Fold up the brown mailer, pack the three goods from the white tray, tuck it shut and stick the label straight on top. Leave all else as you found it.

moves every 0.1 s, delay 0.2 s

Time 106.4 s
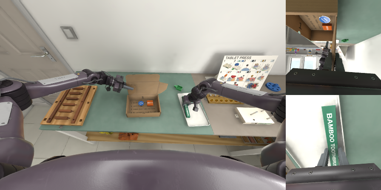C554 R588670347500599517400500505025e618562279 L484631359588547502501495600008e395561290 E500554

R494466499500492500500
R490467498500487500500
R488473498500485500500
R488480497500483500500
R489486494500482500500e500492501
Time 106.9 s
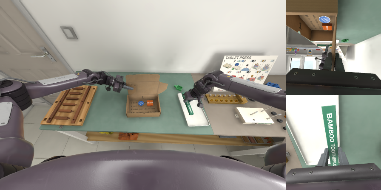C554 R585656347498599517401500490025e621557276 L484631359588547502501495600008e395561290 E500554

R490490493500483500500
R491492492500483500500
R492494490500483500500
R493495490500483500500
R492496489500482500500
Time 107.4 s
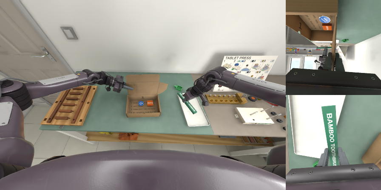C554 R579649343492598515411500455025e622554274 L484632359588547502501495600008e395561290 E500554

R491496489500482500500
R489496490500483500500
R484496491500483500500
R478497491500484500500
R467498494500486500500e489498518
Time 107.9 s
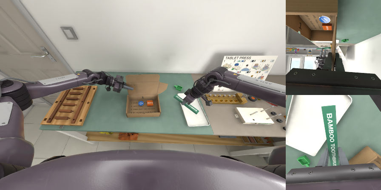C554 R573647337487598512431500427025e623553273 L484632359588547502501495600008e395561290 E500554

R456498496500487500500e483498526
R450498498500488500500e479500529
R449499497500488500500e474501532
R449499497500488500500
R449498498500488500500
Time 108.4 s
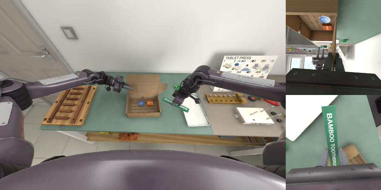C554 R550646335485599508452500412025e614552286 L485631359588547502501495600008e395561290 E500554

R449499498500488500500
R450499497500488501500
R450499497500487501500
R450499497500488500500e459500523
R453498498501489500500e459498520
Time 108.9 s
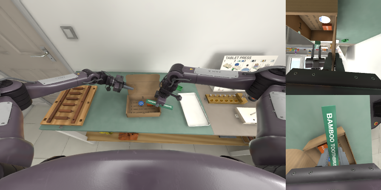C554 R524646334483598504472499404025e600554298 L485631358588547502501495600008e395561290 E500554

R459499498501490500500
R470504498500491500500
R481510498500493501500
R491519499500494501500
R497528499500494500500
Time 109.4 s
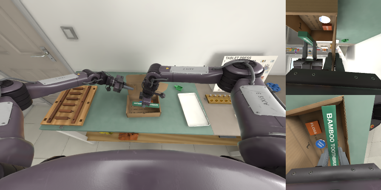C554 R502648334483599501492500400025e580555307 L485632358588547502501495600008e396561290 E500554

R500535499500494500500
R501538499500494500500
R501532499501496501500
R500524499501498500514e493510499
R501512499e492505501
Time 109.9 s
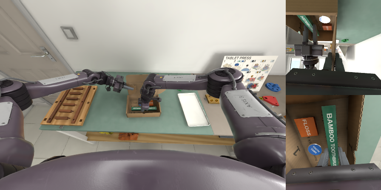C554 R500667333483598499504499400025e573565307 L485632358588547502501495600008e396561290 E500554

R501503499e498500500
hold
hold
hold
hold
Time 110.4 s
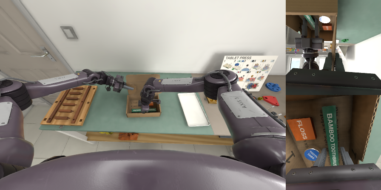C554 R500670334483599499504500400039e572566308 L485631358588547502501495600008e396561290 E500554

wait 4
R502500499
hold
hold
R500499499
R500496499
R500484499
R501470499500500501497
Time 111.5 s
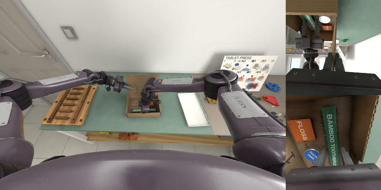C554 R501670333483599499504500400039e572566307 L485631358588547502501495600008e396561290 E500554

R502459498501500502500
R505455498501500502500
R509462499501500502500
R515472501501500502500
R525480504502500502497e526486491
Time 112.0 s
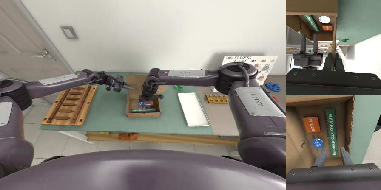C554 R502650333480598501504502400036e581556307 L485631358588547502501494600008e396561290 E500554

R534485508502500503500
R542487510502499504497
R547487512502499504500
R549486512503500503497
R549486512503500503500e533492475
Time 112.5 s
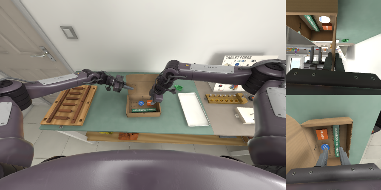C554 R522640338474597505504506400030e600550298 L485631358588547502501495600008e395560290 E500554

R549486512503499504497e530491474
R548487513503499504500
R543489513502500503497
R535490513502500503500
R523492518502500503497
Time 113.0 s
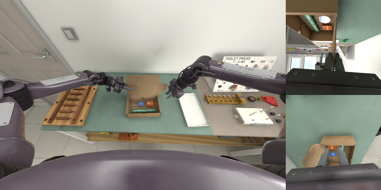C554 R548635346467594510504512401021e616548283 L484633359588547502501494600008e396561291 E500554

R513494524502500503500
R505495533503500503497
R499496538504500504500
R493498532503499504497
R488498523502500503500
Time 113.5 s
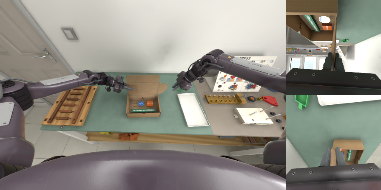C554 R555632362461591514504517402015e614549286 L484633359588547502501495600008e396561290 E500554

R481498513502500502497
R476498504502500501500e490501510
R473499499501500501497e491499510
R475499497
R485499498501500500497
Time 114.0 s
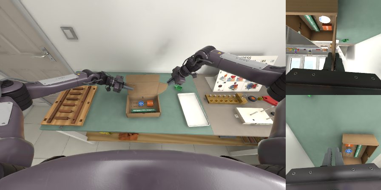C554 R546630368457589516504520402002e609548291 L484631359588547502501495600008e395560290 E500554

R495500498
hold
hold
R501499491
R501499482
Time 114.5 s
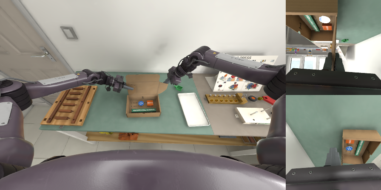C554 R541630368457589517504521402000e607548292 L484631358588547502501495600008e395561290 E500554

R502499479 L499502498501500501500
R502500477 L499502497502499501500
R498502474 L499502497504498501500
R494503472 L499502496506498501500
R488504471 L498503494508499501500
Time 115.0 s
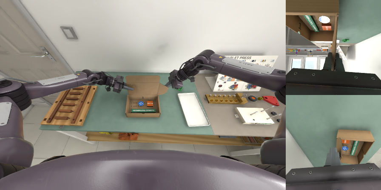C554 R541630358457589517503521402000e612549287 L485631357588547502502492600008e395560290 E500554

R484506473 L498503493510498501500
R482508476 L499504492512497501500
R482509480 L499504491513497501500
R488510484e497501504 L499505491515497501500
R495510487 L500506489516498501500
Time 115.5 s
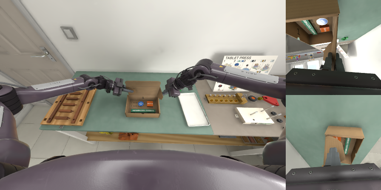C554 R534633345457589518503521402000e616551283 L485632353588546510503474596008e391561286 E500554

R499511489 L500508487517499501500
R500513489 L501509487518499501500e494504491
R500513490 L501510487518499501500
R501511491 L500510488516500501500
R506497494 L500507491511500500500
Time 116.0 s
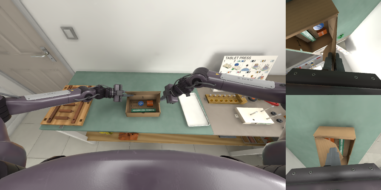C554 R532641338457589517504521402000e617553282 L485636347587540527502441581008e385563278 E500554

R511481497 L500505495506500500500
R514473498 L500503496503500500500
R513472498 L500503497503500500500
R505471499 L500503497503500500500
R497470500 L500503497
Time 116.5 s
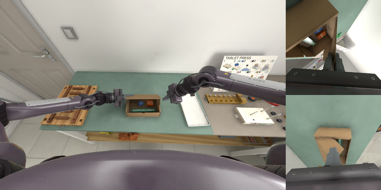C554 R538632336457589517504521402000e621550276 L485638345587536532502431572008e384565276 E500554

R493470500 L500503497502499501500
R490471499 L500503497502499501500
R479480494e492491512
R467490489e486492519
R461494486 L500501498500500500500
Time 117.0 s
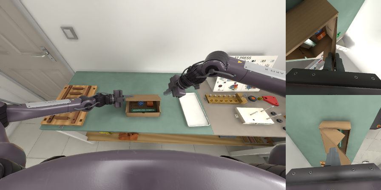C554 R532617336457589517504521402000e620546278 L485639344587535534502428570008e384565275 E500554

R460495486
R457500486 L500502498501500500500
R456506486
R472509486 L500502498501500500500
R492511486
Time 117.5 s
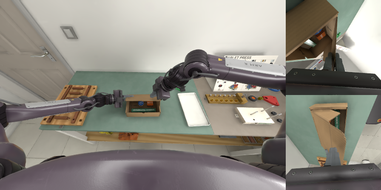C554 R512616329457589517504521402000e611544288 L485638344587535534502428569008e384565275 E500554

R502516484e501505499 L501503497502500500500
R503522483 L501503497504499501500
R503528484 L500503497505499500500
R503532488 L500502498505499499500
R503532493 L500501498505499499500
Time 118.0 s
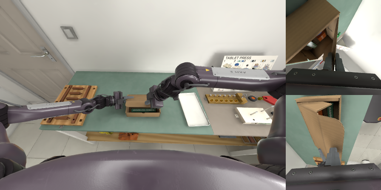C554 R507626321457588518503521402000e608549292 L485641342587534536503423563008e384567275 E500554

R503529497 L500501498505499499500
R503527500 L501501497505499499500
R503526503 L501501497506500499500
R503525508e493507505 L501501497506500499500
R502524511e492507506 L501502496505500498500
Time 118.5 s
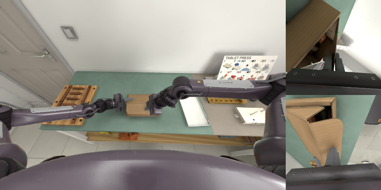C554 R507640320456588518504521402000e607556292 L485643341586530541504415553008e384569274 E500554

R502519509 L501502496505500498500e504505503
R502514505 L501503495505500499500
R502509501 L501503495506501500500
R503507497 L502504494506501500500
R503505497 L502504494505501500500
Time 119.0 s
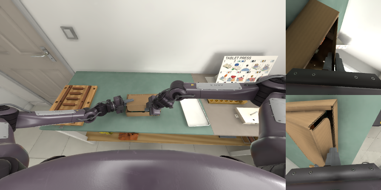C554 R507648323457589517504520402000e605559294 L485645340586524545503409542008e386572274 E500554

R502504497 L501504495504501500500
R502503497 L501505496504501500500
R502503496 L501505496504501500500
hold
hold
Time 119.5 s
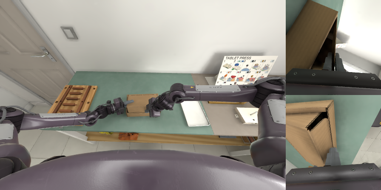C554 R507651321457589517504520402000e605561293 L485647339587519546503406534008e387575274 E500554

hold
R500492494
R500484490500499500500
R499477495
R498473502
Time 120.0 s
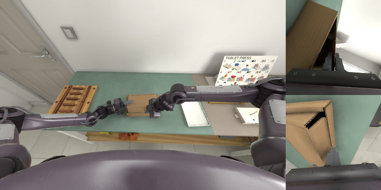C554 R507647319457589517504521402000e606559293 L485647339587519546503406533008e387576274 E500554

R496475507
R496480510
R495488516
R493495523e488495510
R492500528e484497512
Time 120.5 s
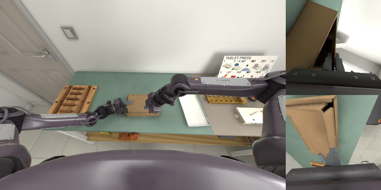C554 R505636323457589517504520402000e605555294 L485647339587519546503406533008e387576274 E500554

R492502530e482500512 L501502497500501501516
R494506523
R497510513 L501501497499500501500
R500515505 L501499498
R501516501 L501496500499500500500
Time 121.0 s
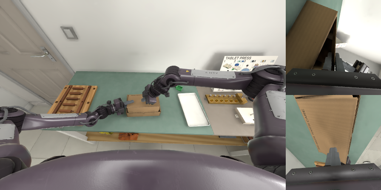C554 R501639337457589516505520402000e597555299 L485648339587520546503406534023e387575274 E500554

R501510499 L500497500
L500497500
hold
hold
hold
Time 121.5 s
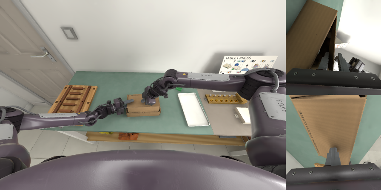C554 R501643338457589517505521402000e596557300 L485647339587520546503406535024e386575274 E500554

L498499499
L489499499
L478499498
L471499498
L468499498
L470496498
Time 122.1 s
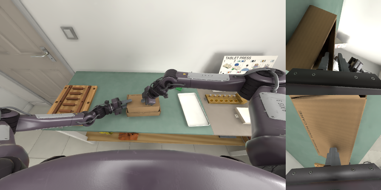C554 R501643338457589517504521402000e596557300 L478646339587520546503406535024e383572270 E500554

R501502498 L474491499
R501508496499500497500 L473482502
R501515493497501493500 L471475504
R501518493497502492500 L473476504e491482488
R501516494497501492500 L479480502
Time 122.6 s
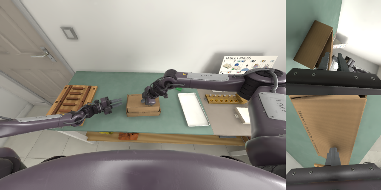C554 R501645338460590516505519402000e593558302 L461641340586520546503406535024e377565262 E500554

R501513495498501494500 L490489500
R502511496498501495500 L498496499
R502511496498501496500
R502510497498501496500
R501506497
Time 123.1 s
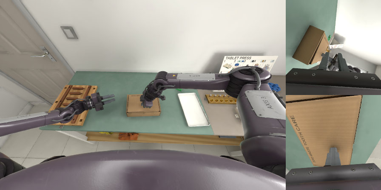C554 R501652336471595513505515401000e587559304 L454634341587520546503406535024e375561258 E500554

R501503497
hold
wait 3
L501499498
hold
hold
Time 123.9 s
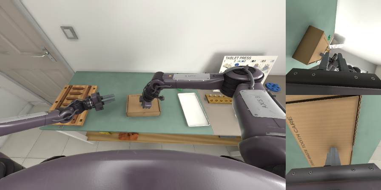C554 R501654336475596512504514401000e584560305 L454634341587520546503406535024e375561258 E500554

hold
R502490498e500493501
R503477498500500500525e502484501
R506470502502500500500
R512471505504499500500
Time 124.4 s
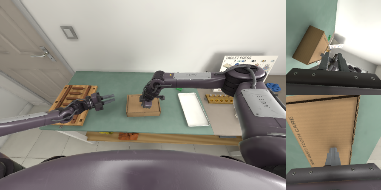C554 R501651336475596512505513401000e585558305 L454634340587520546503406535024e375561258 E500554

R521476508507499500500
R528480512510500500500
R536483517512500500500
R542485520514500500500
R544485521516499500500
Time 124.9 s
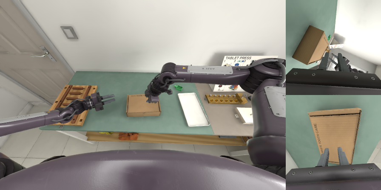C554 R514637342475593526505528404025e598549299 L454634340587520546503406535024e375561258 E500554

R545485520516499500500e536496468
R545484520515500500500e533497468
R544483520515500500500e530500465
R544485520516499500500e528502464
R544484520516499500500
